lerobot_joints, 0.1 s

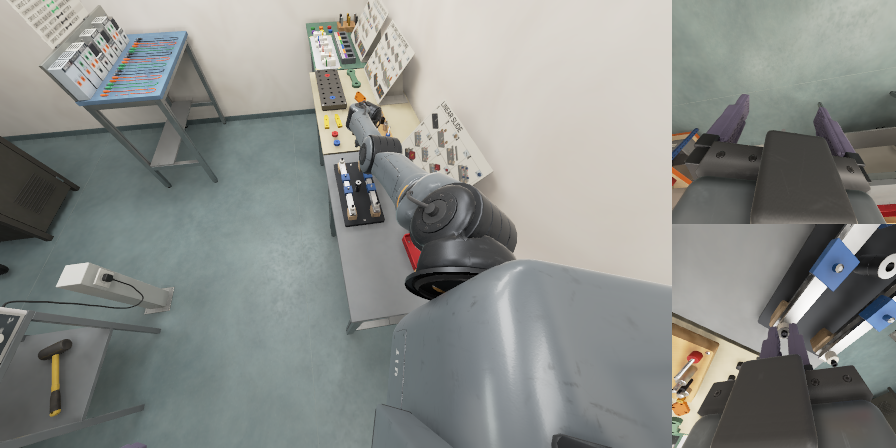R joints 35 51 62 21 48 -74 84, 220 -850 942, 0 -1 -100, 40 92 -1, 16. L joints 29 -2 14 76 -32 -106 20, 579 275 968, 0 0 -100, 0 -100 0, 94. Torso joints 556. Base. Head -77 60. Camera 175 -65 1673, 11 -49 -87, -98 -22 0
{"right_j1.pos": 34.6, "right_j2.pos": 51.3, "right_j3.pos": 62.0, "right_j4.pos": 21.5, "right_j5.pos": 48.3, "right_j6.pos": -74.3, "right_j7.pos": 83.9, "right_grip.pos": 17, "left_j1.pos": 29.3, "left_j2.pos": -2.1, "left_j3.pos": 13.6, "left_j4.pos": 75.5, "left_j5.pos": -31.6, "left_j6.pos": -106.1, "left_j7.pos": 19.7, "left_grip.pos": 100, "t1.pos": 556.5, "forward.pos": 0.0, "left.pos": 0.0, "turn_left.pos": 0.0, "pan.pos": -77.4, "tilt.pos": 60.2}

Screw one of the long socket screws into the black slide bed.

{"right_j1.pos": 34.6, "right_j2.pos": 51.3, "right_j3.pos": 62.0, "right_j4.pos": 21.5, "right_j5.pos": 48.3, "right_j6.pos": -74.3, "right_j7.pos": 83.9, "right_grip.pos": 0, "left_j1.pos": 29.3, "left_j2.pos": -2.1, "left_j3.pos": 13.6, "left_j4.pos": 75.5, "left_j5.pos": -31.6, "left_j6.pos": -106.1, "left_j7.pos": 19.7, "left_grip.pos": 100, "t1.pos": 556.5, "forward.pos": 0.0, "left.pos": 0.0, "turn_left.pos": 0.0, "pan.pos": -77.3, "tilt.pos": 60.2}
